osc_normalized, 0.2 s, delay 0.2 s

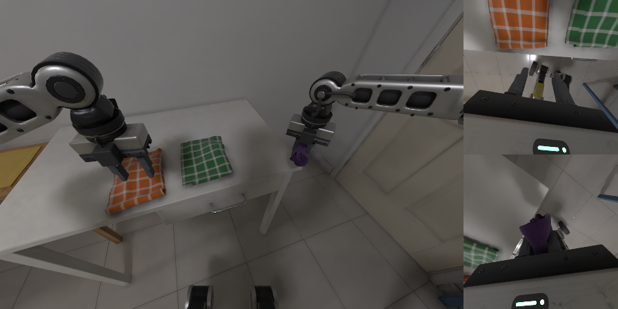R 475 -216 242, 0 0 -100, -47 -88 0, 21. L 348 223 303, 0 0 -100, 16 -99 0, 49. Base. Head 0 45. Camera 122 0 591, 71 0 -71, 0 -100 0

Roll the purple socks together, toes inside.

[0.000, 0.000, 0.000, 0.000, 0.000, 0.000, 0.66, 0.000, 0.000, 0.000, 0.000, 0.000, 0.000, 0.11, -0.005, -0.003, -0.004, 0.000, 0.000]
